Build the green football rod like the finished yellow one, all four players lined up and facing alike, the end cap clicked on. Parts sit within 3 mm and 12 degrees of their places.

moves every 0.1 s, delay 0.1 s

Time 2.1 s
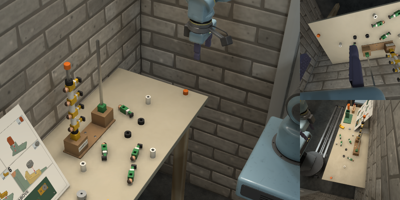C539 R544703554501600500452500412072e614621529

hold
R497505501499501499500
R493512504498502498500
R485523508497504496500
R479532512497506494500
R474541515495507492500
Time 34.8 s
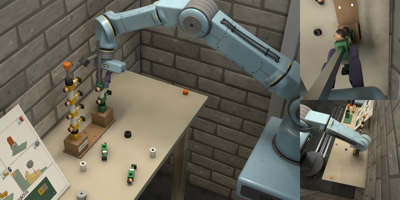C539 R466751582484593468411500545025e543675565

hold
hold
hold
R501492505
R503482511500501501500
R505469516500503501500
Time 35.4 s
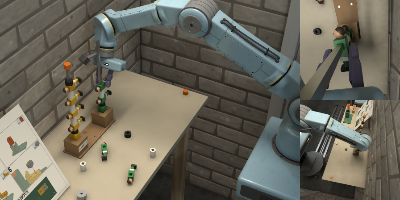C539 R467748584484593468411500545027e543675565

R506459515500506500500
R509454503499511500500
R514456490498514501506
R519472475497512502500
R522491465497510502500e527460480
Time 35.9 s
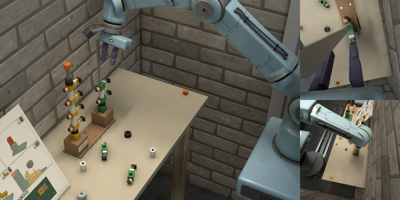C539 R472726585476592469420500560030e551662563

R517511456497507502500
R509524450497504503500
R499535449497502502500
R493537451497501502500
R487539453497500502500
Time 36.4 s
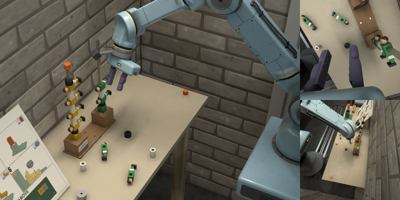C539 R477737560469589467426500568033e558649552

R483540455497500502500
R479540458498500502500
R476541460498501502500
R473540464498502502500
R471540467498502502500
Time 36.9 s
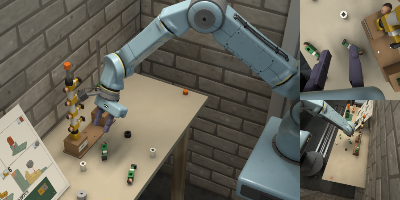C539 R466759537466587464427500569033e546660546

R473535474498502502500
R479528482
R487521491499501501500
R493515496
R498507500
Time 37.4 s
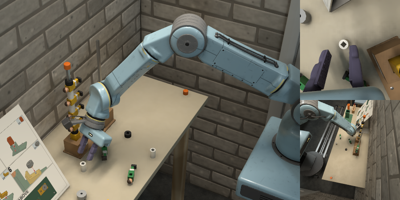C539 R455775526463585462429500571033e534676542

R500502500500500501500
hold
R500499500
R499501499500500500497
R498508496
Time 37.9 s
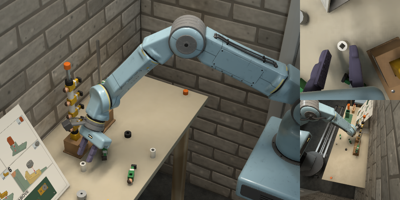C539 R455776526462585462429500571033e534678542

R497516492
R498520493
R500519497
R501513500
R501508500500500500479
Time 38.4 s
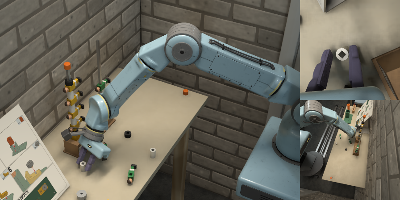C539 R454785523462585462429500571030e531684542

R500503499
R501501499
R501501499
hold
hold
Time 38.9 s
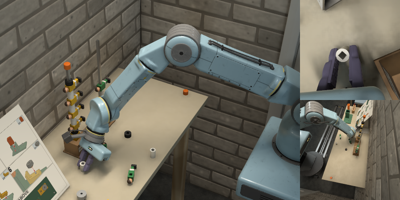C539 R454786523462585462429500571018e530685542

R500491500
R501480501
R505466504
R510459509500501500500
R518453517499503500500
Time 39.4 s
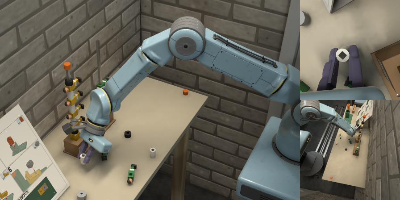C539 R456776524462585463429500571018e533678542

R523451523499503500500
R524451528500504500500
R522452530500505500500
R519453533500505500500
R516453536500506499500
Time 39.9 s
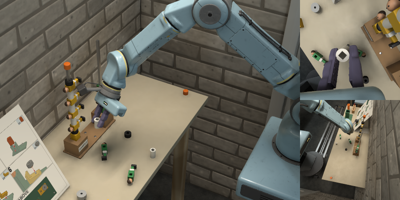C539 R468749538458584465435500576018e549656545

R513452537500507499500
R510454537500507500500e524480506
R507455539500507500500
R505455541500507500500
R503455541501508499500
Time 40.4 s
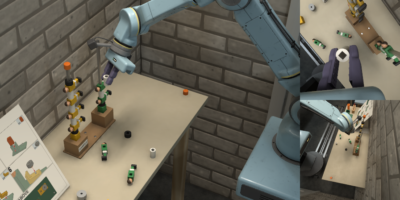C539 R474723559455584471446500584018e563643547

R501455541501508499500
R499458540500508500500
R497462538500507500500
R494472529500506500500
R491485518500504500500
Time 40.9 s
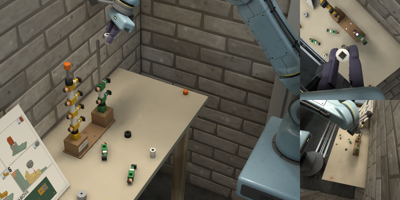C539 R474700580452585478458500591018e567641550

R489496508500502500500
R490504501
R494504497
hold
hold
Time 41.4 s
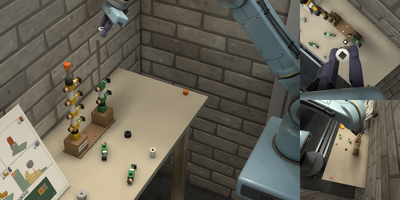C539 R470699583452585479461500592018e563644552

hold
R496501499
R491502497501501500500
R491502496
R494501497
R497504499
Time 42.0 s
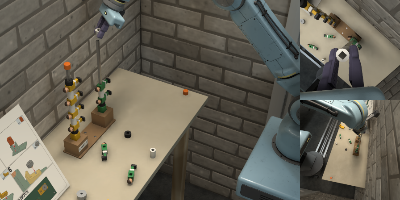C539 R467700582451585480461500592018e561646552

R498510500
R500519499
R500528500
R500539500
R500547500
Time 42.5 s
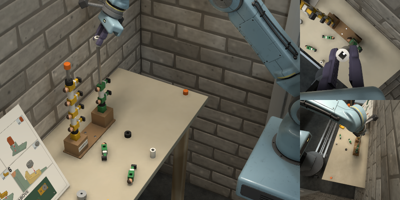C539 R466708582451585480461500592018e560647552

R500551500
R500551500
R500547501
R500542501
R500531500
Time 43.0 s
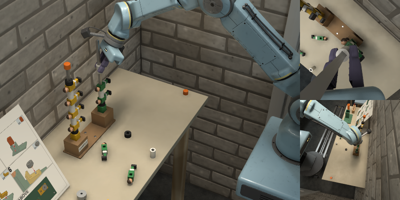C539 R466734582451585480461500592018e554654556

R501518500499500500510
R501508501
hold
R499500500
hold
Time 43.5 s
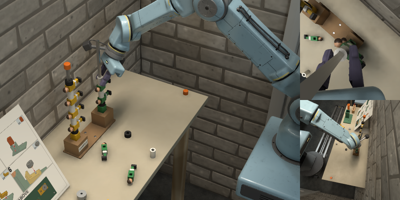C539 R466744582451585479461500592028e552658559

hold
hold
R506493503
R512487507
R520482511501499501500
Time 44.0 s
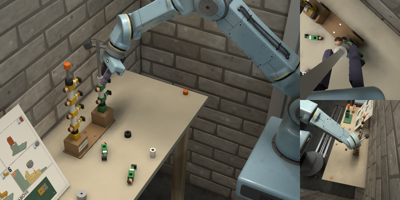C539 R468742583451585479461500592028e552658559

R527484512501498501500
R534494506500495500500
R537507496499491500504
R533519479500486499500
R528524464501483498500
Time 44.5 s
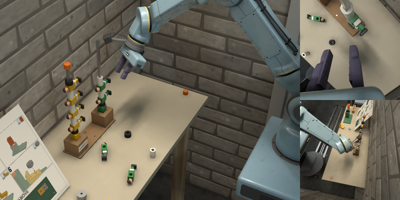C539 R484740584453584475452500588032e563649563

R519527453502480497500e500500499
R512526451502480497500
R507525448502480497500
R504525446503481497500
R502524446504481497500
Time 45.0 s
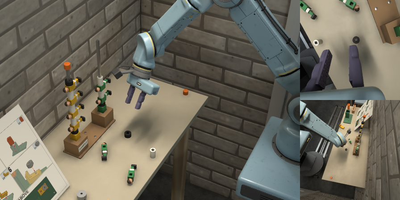C539 R492754558469588463424500564032e562649561

R501524447504481497500
R499524447504481498500
R498523448504482498500
R498523448504482498500
R498522451504483499500
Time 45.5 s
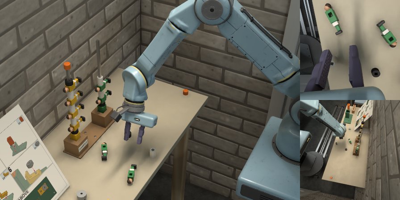C539 R492767529486592462406500534032e550656549

R499520460503486499500
R499517471502490499500
R499514484501494500500
R499511494
R500506499
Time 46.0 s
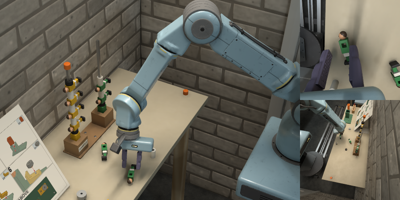C539 R491777513495593464401500514032e542663537

R500502500501500500500
hold
R500499500500500500500
R500501501500500500497
R502509504500500500497
